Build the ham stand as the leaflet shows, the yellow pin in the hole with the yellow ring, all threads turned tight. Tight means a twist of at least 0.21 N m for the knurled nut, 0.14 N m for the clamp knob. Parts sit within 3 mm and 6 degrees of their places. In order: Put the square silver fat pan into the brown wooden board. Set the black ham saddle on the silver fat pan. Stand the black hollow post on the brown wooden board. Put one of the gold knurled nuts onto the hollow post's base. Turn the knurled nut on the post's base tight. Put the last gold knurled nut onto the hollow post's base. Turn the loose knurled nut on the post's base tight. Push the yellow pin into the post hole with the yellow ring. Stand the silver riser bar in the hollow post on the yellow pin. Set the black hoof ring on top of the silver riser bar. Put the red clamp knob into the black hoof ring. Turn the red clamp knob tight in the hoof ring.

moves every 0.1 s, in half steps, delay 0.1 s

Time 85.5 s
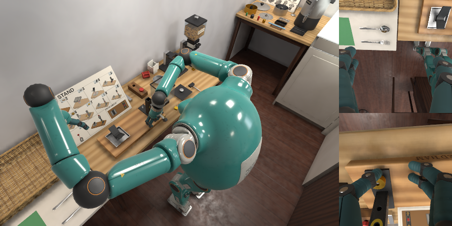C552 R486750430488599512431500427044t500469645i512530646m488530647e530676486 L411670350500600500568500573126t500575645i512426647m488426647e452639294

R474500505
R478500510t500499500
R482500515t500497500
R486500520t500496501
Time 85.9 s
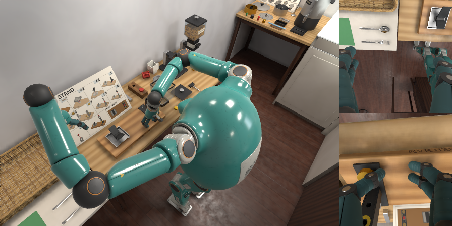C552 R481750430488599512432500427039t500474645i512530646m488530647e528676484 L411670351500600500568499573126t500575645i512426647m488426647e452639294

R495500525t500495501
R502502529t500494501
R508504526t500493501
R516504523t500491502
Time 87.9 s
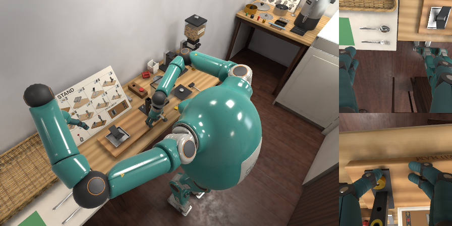C552 R487751430488599512432500427043t500470645i512530646m488530647e530675486 L411670350500600500568499573126t500575645i512426647m488426647e452639294

R505478512t500499500
R509480536t500496500
R515492553t500496501
R519506555500494500500
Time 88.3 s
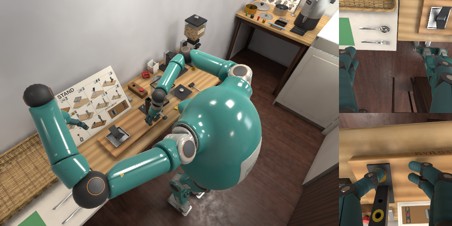C552 R487746432487598512432500427041t500472645i512530646m488530647e532673488 L411670350500600501568499573126t500575645i512426647m488426647e452639294

R513512538502464501500
R505512515502430501500
R501510503500414500500e519482516
R499510502500412500500e515480514
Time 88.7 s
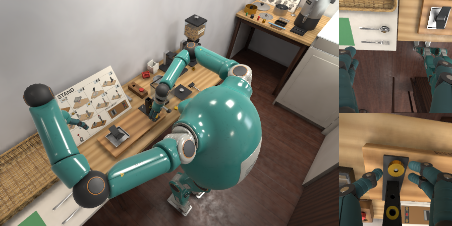C552 R490748440484598507461500408044t500469646i512530646m488530647e540670496 L411670351500600501568499573126t500575645i512426647m488426647e452639294

R499510502500412500500
R499510502502416501500
R499504502502448501500
R500502500500480500500
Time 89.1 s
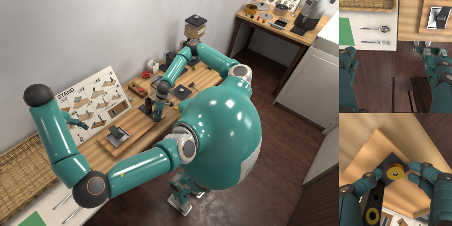C552 R489750440483598497516500401044t500469646i512530646m488530647e542668498 L411670351500600500568499573126t500575645i512426647m488426647e452639294

R500500500
hold
R500500500500508500500
R499500495500538500500
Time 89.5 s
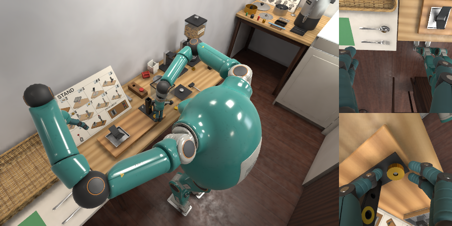C552 R489750441483598496524500403044t500469646i512530646m488530647e543668499 L411670351500600500568499573126t500575645i512426647m488426647e452639294

R496500491500570500500
R493500489501586498500
R492500490500590500500
R492500490500592500500e473518475
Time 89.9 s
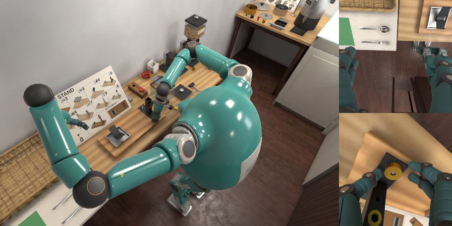C552 R488750439483598505473500404044t500469646i512530646m488530647e538673495 L411670351500600500568499573126t500575645i512426647m488426647e452639294

R494500490500584500500e474516473
R500500484500552500500e482512480
R508502479e488508488
R505500475
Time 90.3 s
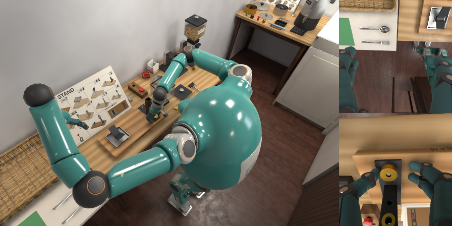C552 R488751437487598513432501427047t500466646i512530646m488530647e534675491 L411670351500600500568500573126t500575645i512426647m488426647e453639294

R502498476t500505499
R503490483
R504482493t500505498
R501478510500500500500t500504499
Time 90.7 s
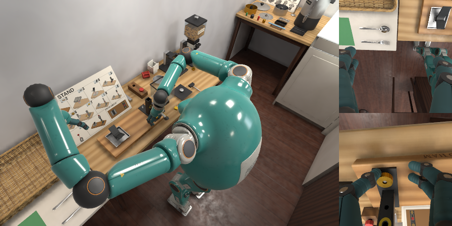C552 R489750433488598513431501428045t500468646i512530646m488530647e532675489 L411670350500600500568499573126t500575645i512426647m488426647e452639294

R498480524
R500492532t500499500
R504506537500494500500t500498501
R505512526500462500500
